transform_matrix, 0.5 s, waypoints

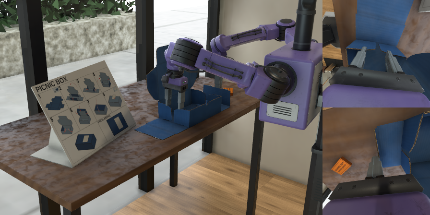R 472 -218 81, 0 -1 -100, 11 99 -1, 0. L 508 122 88, 1 -1 -100, 99 -11 1, 56. Base. Camera -336 1499 671, 52 -78 -35, -83 -55 0
right matrix: -0.994 0.110 0.004 0.472 0.110 0.994 -0.010 -0.218 -0.005 -0.009 -1.000 0.081; gripper: 0.000
left matrix: 0.106 0.994 0.010 0.508 0.994 -0.106 -0.006 0.122 -0.004 0.011 -1.000 0.088; gripper: 0.056
base: 0.000 0.000 0.000

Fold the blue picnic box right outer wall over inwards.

right matrix: -0.994 0.109 0.003 0.477 0.109 0.994 -0.005 -0.191 -0.004 -0.005 -1.000 0.074
left matrix: 0.107 0.994 -0.002 0.510 0.994 -0.107 -0.005 0.123 -0.005 -0.001 -1.000 0.079; gripper: 0.057
